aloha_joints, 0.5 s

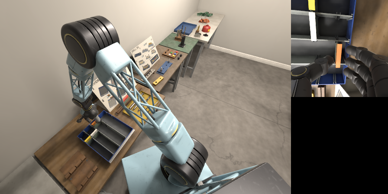R joints -31 43 7 111 -12 21 9, 581 380 104, 8 6 -99, 79 60 10, 27, tips 0 -26 176, 30 23 178, 0 23 178, -30 22 178. Torso joints 596. Camera 12 177 942, 59 -23 -78, -36 -93 0
[-0.535, 0.751, 0.117, 1.931, -0.207, 0.369, 0.154, 0.17, 0.000, -0.026, 0.176, 0.030, 0.023, 0.178, 0.000, 0.023, 0.178, -0.030, 0.022, 0.178, 0.596]

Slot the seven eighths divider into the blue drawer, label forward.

[-0.485, 0.652, -0.012, 2.139, -0.280, -0.022, 0.120, 0.18, 0.000, -0.027, 0.175, 0.030, 0.024, 0.178, 0.000, 0.024, 0.178, -0.030, 0.024, 0.178, 0.596]
